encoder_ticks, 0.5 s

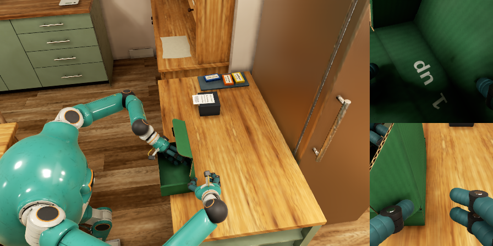R joints 93 58 -39 72 124 -77 30, 615 -97 993, -1 85 -53, 100 2 2, 38, tips 0 -27 145, 12 27 147, -12 27 147. L joints 81 61 -46 130 44 -70 36, 547 59 912, 66 -42 -62, -36 55 -75, 103, tips 0 58 147, 12 -63 147, -12 -62 147. Torso joints 375. Base. Camera 490 -683 1898, 8 70 -71, 99 -14 -3
3103,2705,1599,2869,3457,1174,2391,38,0,-27,145,12,27,147,-12,27,147,2969,2741,1527,3524,2543,1252,2462,103,0,58,147,12,-63,147,-12,-62,147,375,0,0,2048

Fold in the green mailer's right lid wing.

3122,2657,1591,2889,3454,1150,2390,41,0,-30,146,12,28,147,-12,28,147,2958,2740,1524,3519,2533,1263,2462,123,0,77,142,12,-62,146,-12,-63,147,374,0,0,2048
